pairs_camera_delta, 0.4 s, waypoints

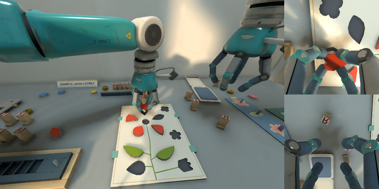R 231 -31 277, 0 83 56, -63 -43 64, 46, tips 0 -30 123, 30 0 123, 0 29 123, -30 0 123. L 8 37 361, 1 84 55, 77 34 -53, 24, tips 0 19 123, 18 0 123, 0 -19 123, -20 0 123. Base. Head -10 33. Camera 260, 0 -84 -55

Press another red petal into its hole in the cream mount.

R: position x=+0 y=+0 z=+0 thumb thumb_x=+0 thumb_y=+0 thumb_z=+0 index index_x=+0 index_y=+0 index_z=+0 middle middle_x=+0 middle_y=-1 middle_z=+0 ring ring_x=+1 ring_y=+0 ring_z=+0 | L: position x=-1 y=+10 z=+6 rotation rx=-0.1 ry=-0.4 rz=-0.3 grip=-15 thumb thumb_x=+0 thumb_y=-11 thumb_z=-5 index index_x=-13 index_y=+3 index_z=-6 middle middle_x=-3 middle_y=+11 middle_z=-5 ring ring_x=+15 ring_y=+3 ring_z=-7 | base forward=+0 left=+0 turn_left=+0.0
